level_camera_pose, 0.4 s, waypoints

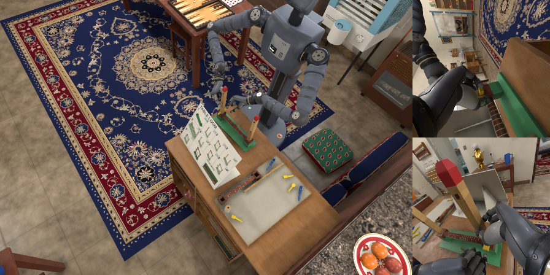R 163 1327 1020, 51 57 -65, -78 -1 -62, 1, tips 19 42 121, 15 70 125, 6 45 63, -10 43 56, -22 42 51. L 214 1411 1030, -63 65 -43, 57 2 -82, 13, tips 15 -28 124, 14 -68 126, 6 -44 74, -10 -40 66, -22 -40 59. Base. Camera 1499, 4 87 50, 100 -4 0
R541832505551557435422499438001t500500500i500500500m500500500r500500500l500500500 L554853508437565457557502418013t500500500i500500500m500500500r500500500l500500500 B500500500

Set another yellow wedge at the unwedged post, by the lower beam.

R540831505551558436422500437000t501528484i508455479 L560853513437564457558502418013i500501500r500500499
